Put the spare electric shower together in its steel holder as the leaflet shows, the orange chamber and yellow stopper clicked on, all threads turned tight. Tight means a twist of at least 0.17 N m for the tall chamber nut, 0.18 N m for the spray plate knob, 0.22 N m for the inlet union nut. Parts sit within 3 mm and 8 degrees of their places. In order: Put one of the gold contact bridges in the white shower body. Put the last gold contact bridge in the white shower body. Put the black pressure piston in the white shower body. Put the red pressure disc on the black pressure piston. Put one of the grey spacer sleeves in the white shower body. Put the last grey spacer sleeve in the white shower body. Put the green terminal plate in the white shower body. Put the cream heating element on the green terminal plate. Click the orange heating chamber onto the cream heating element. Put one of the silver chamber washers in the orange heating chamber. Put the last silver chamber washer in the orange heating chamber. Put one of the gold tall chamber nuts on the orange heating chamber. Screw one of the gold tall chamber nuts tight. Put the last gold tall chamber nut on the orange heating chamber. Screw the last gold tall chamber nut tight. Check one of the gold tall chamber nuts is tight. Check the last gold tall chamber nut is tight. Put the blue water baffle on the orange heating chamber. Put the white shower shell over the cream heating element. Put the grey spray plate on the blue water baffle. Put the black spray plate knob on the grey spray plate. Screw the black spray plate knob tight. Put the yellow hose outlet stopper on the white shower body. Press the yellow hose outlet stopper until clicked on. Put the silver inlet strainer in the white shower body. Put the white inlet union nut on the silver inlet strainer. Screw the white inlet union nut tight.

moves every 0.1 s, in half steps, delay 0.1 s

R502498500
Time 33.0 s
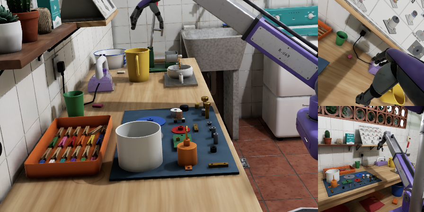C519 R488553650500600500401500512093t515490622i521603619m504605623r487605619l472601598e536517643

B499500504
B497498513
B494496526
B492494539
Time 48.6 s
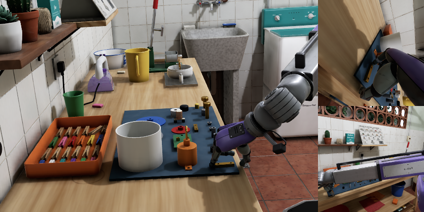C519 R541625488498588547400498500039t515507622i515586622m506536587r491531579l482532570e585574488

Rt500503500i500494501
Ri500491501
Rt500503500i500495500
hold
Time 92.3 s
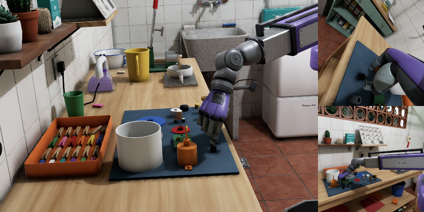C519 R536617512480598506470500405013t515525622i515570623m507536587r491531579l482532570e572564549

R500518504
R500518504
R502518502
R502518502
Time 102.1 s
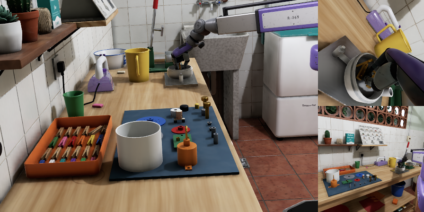C519 R522616722499598521400499500000t515535622i516562622m507533570r493529564l483531556e569563698

hold
Rt501506498i501494499r500500499
Rt499500500i500499500r500500499
Rt500499500i500501500r499500500
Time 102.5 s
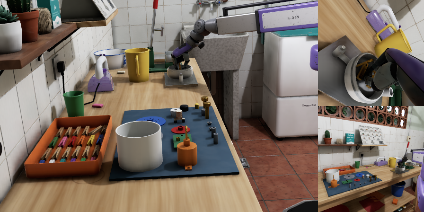C519 R522616722499598521400499500000t516535622i516563622m507533570r493529564l483531556e569563698

Rr499500500
Rt501499500i500501500r500500499
Rt500499500i500501500r500500499
Rt500495499i499505500m500500501r500500501l500500501
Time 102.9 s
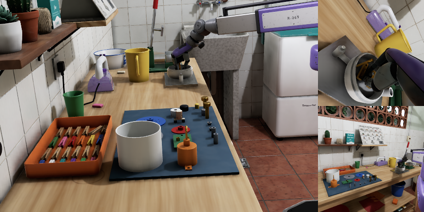C519 R522616722499598521400499500000t515533622i516564622m507533570r492529564l483531556e569563698

Rt500491499i499506500m500502505r499501505l499500502
Rt500493500m500501510r499501505l499500506
Rt500497500i500502500m500500509l500500510
Rm500501509r500501504l500500506
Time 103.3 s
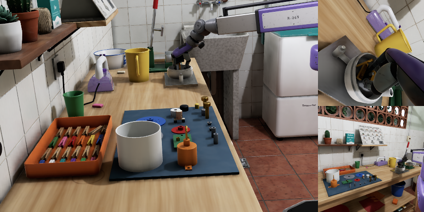C519 R522616722499598521400499500011t515526622i515569623m507534578r492529569l482531560e569563698

Ri500499500m499502507l500501504
Ri500499500m499502504r500501503
Rm500501503r500501503l500501502
Rr500501503l500501502
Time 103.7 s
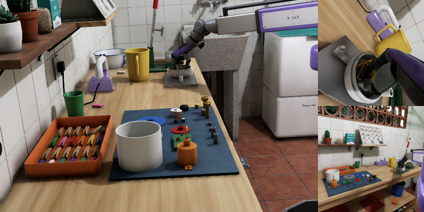C519 R522616722499598521400499500011t515526622i515569623m506536586r492531575l482532566e569563698

R500496498m500501501r500501503l500501502
R500482498r499500503l500500504
R498466498
R498458500r500500501
R500462500
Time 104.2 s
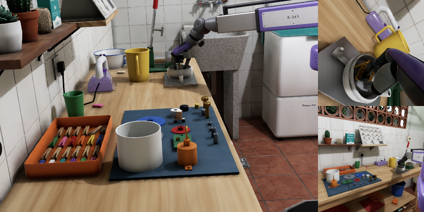C519 R522612722499598521400499500012t515526622i515569623m506537587r491531578l482532570e569559698

R502476500
R502490498
hold
R500498498
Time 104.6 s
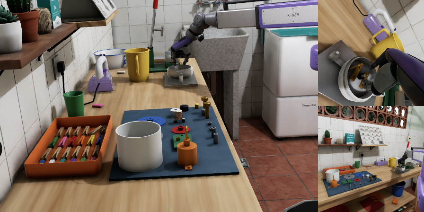C519 R522608722499598521400499500012t515526622i515569623m506537587r492531578l482532570e569556698

hold
Rt500499501i500502500m500500501
Rt499492502i501511500m499505507
Rt499479502i502522499m498522527
Rt500470500i504528497m498551535
Rt501473498i507524496m499560525
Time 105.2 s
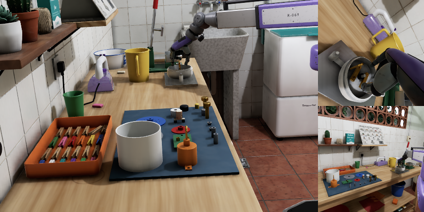C519 R522608722499598521400499500053t514507624i517590622m504559614r492531578l482532570e569556698

Ri506514497m502541509
Rt500493499m502522500
hold
hold
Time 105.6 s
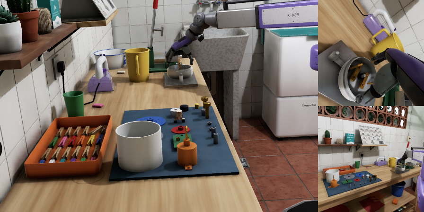C519 R522608722499598521400499500093t515490622i523604619m506603623r492531578l482532570e569556698

R500488484500498500500t500505500i500497501m501495500
R500478466498494500500t500508500i500494502m500491500
R499476436498488500500t500511500i500491503m500489500
R500482409498484500500t500511500i500490503m500489500
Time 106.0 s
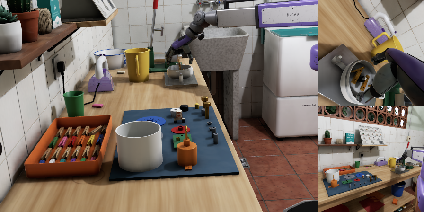C519 R522606718499598520400500497087t515496622i523600620m506597623r492531578l482532570e569555696

R498490389498482500500t500511500i500490502m500489500
R497496383498482500500t500511500i500490501m500489500
R497500379496480498500t500509500i500489501m500489500
R497502381496480498500t500506500i500489500m500489500
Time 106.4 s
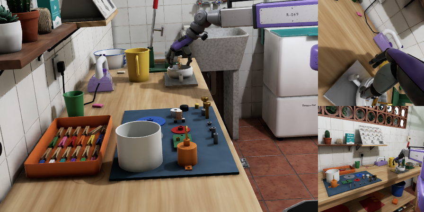C519 R521604696497598520401500485060t515510622i523586623m506584623r492531578l482532570e570553682

R497502381496480498500t500505500i500489500m500489500
R497504381496480500500t500505500i500491500m500494500
R497504383496480500500t500507500i500496500m500496500
R497504381496480500500t500508500i500496500
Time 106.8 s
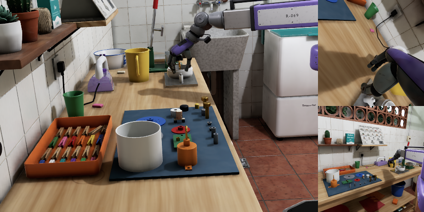C519 R519605670495598517405501470039t515518622i523573623m506572623r492531578l482532570e569553662

R497502383496480498500t500497499m500498499
R497502381496480498500t500503499i500494500m500496499r500499498l501500499
R497504383496480498500i500499500m500499500r500500499l500500501
R499504381496480500500t500501500m500501500
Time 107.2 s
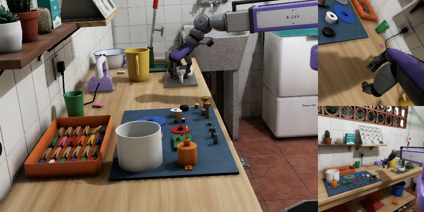C519 R518606646495599515410501457032t515522622i523568623m506569623r492531578l482532570e568553646

R499504381496480500500t500502500
R497504381496480500500t500501500i500500499m501500500
R497504383496480498500t500506499i500497499m500497499r500499498l501500499
R497504383496480498500t500502500i501500500m500500501r499500500l501501500
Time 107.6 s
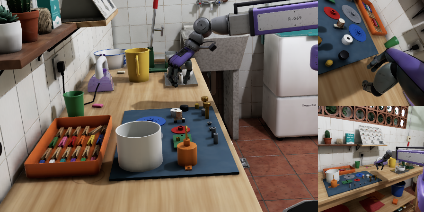C519 R517607623493599513416501446030t515524622i523569622m507569622r492531578l482532570e566554630

R497504381496480498500t500503500i500499500m500499500r500500499
R497504381496480500500t500506499i500497500m500497499r500499497l501500498
R497504381496480500500t500499500i500501500m500501500r500500501l500500501
R497504383496480500500r500500501
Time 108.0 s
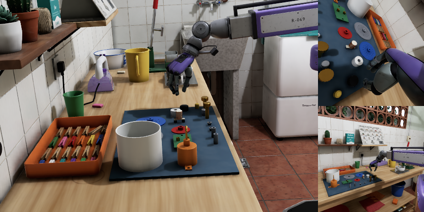C519 R516608602493599510423501436024t515528621i524567623m506567622r491531577l482532569e564554618

R497504383496480498500
R496504385496480498500
R497508383496480500500
R496512385496480500500
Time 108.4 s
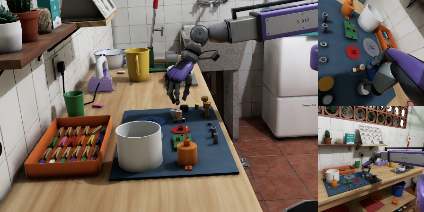C519 R515609576493599508434501425030t515525621i524570623m506570623r491531578l481532571e559556598

R498520393496482500500
R498528407496484500500
R499532436498488500500
R498530464
